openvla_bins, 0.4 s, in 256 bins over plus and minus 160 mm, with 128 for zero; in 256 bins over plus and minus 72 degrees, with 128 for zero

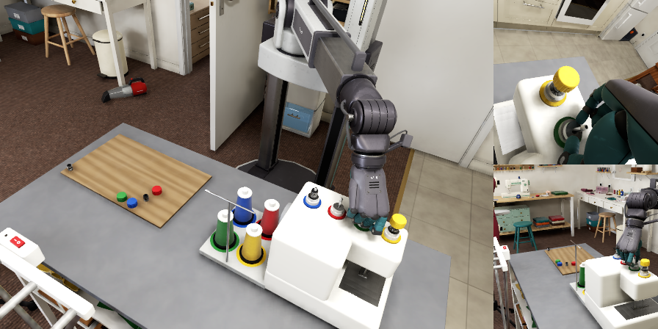R 253 120 753, -6 61 79, 8 79 -61, 3, tips 18 30 104, 18 65 105, 7 33 72, -9 29 66, -18 31 58. Base. Camera 798, 6 -76 -65

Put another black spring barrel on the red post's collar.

122 99 107 128 129 129 42 127 122 129 127 134 129 128 130 136 128 129 134 128 128 133 128 128 128
